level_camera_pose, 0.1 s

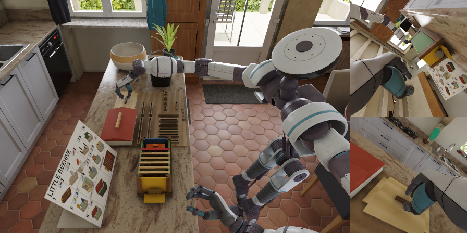R -345 975 1322, 0 100 0, -100 0 -1, 24, tips 22 36 153, 30 80 155, 6 80 154. L 76 834 440, -97 -24 -1, -1 7 -100, 26, tips 21 -35 153, 29 -81 154, 6 -81 155. Base. Camera 1986, 1 66 75, 100 -2 0
R414744580500600500400500499024t500500500i500500500m500500500 L519708360403476499499507400026t500500500i500500500m500500500 B500500500

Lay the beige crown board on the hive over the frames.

R414745580 L519709360403476499499507400026t500501501i500501500
